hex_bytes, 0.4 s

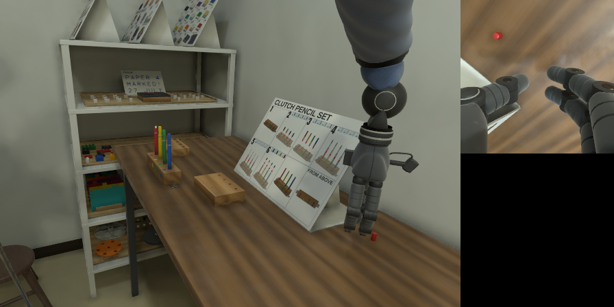R 294 333 578, -1 100 0, -36 0 -93, 22, tips 0 -23 176, 15 22 178, -15 22 178. Base. Camera 412, 2 32 95, 100 -5 0

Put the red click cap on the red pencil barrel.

9CD5638F9800800800DAA800800800800800800800800800800800800
